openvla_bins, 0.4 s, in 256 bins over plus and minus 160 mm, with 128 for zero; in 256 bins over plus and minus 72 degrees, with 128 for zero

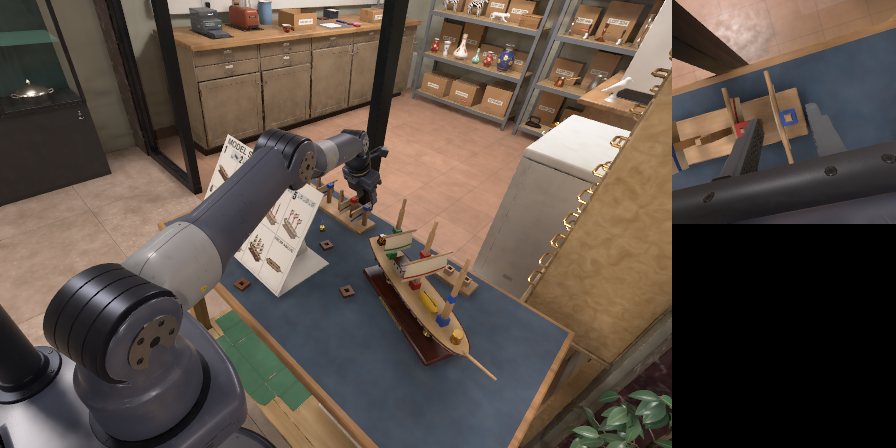R 97 -86 1119, 23 58 78, 71 45 -54, 46. Base. Camera 1506, 8 -78 -62

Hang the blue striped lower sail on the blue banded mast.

126 147 142 128 128 127 107 128 128 128
